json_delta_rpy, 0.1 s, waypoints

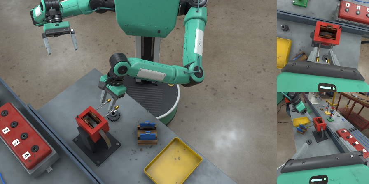R 441 -358 375, 77 35 -53, 53 -82 22, 110. L 655 -125 284, 35 -28 -89, -61 -79 1, 41. Base. Camera 1219 79 1228, -56 -7 -83, -11 99 0

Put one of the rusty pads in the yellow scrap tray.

{"right": {"position": {"x": -0.8, "y": 0.7, "z": 0.6}, "rotation": {"roll": 0.0, "pitch": -0.1, "yaw": 0.0}}, "left": {"position": {"x": 35.8, "y": -42.1, "z": -8.1}, "rotation": {"roll": -1.3, "pitch": -2.2, "yaw": 0.1}, "grip": 0.38}, "base": {"forward": 0.2, "left": -0.1, "turn_left": 0.0}}
